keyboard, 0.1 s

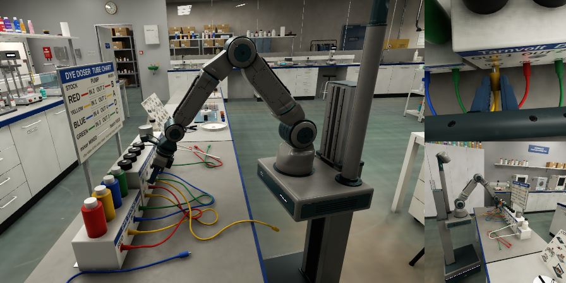R -249 476 863, -46 89 0, -1 0 100, 13. Base. Camera 599, -1 35 94, 100 3 0

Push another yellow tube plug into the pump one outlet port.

> a4 x13
